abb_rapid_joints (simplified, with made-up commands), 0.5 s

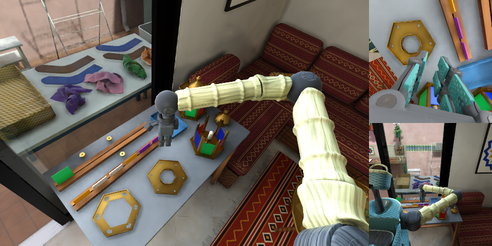R joints 96 56 75 117 -91 -80 3, 653 -242 214, -1 -1 -100, 84 -53 0, 23. Torso joints 762. Base. Camera 278 83 948, 42 -48 -77, -63 -76 13
MoveAbsJ [95.8,55.8,75.2,116.7,-91.4,-80.4,2.9], v10, fine, tool0;
g_MoveTo 23.0;
Set_torso [761.7];
Set_base [0.0,0.0,0.0];

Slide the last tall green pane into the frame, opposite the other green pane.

MoveAbsJ [94.2,42.0,75.9,108.6,-90.8,-78.5,-2.6], v300, fine, tool0;
g_MoveTo 26.0;
Set_torso [756.7];
